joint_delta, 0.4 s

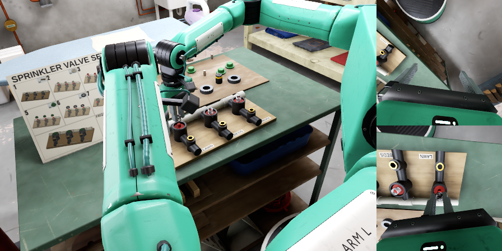R joints 95 21 -97 92 -86 84 -85, 598 -35 112, 1 0 -100, 42 91 0, 18. L joints 103 59 -86 115 103 -101 58, 500 287 240, 0 0 -100, 0 100 0, 110. Torso joints 514. Base. Camera 255 620 629, 34 -72 -61, -93 -37 -8

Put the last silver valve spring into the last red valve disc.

R496499498502496497502492 B500500500
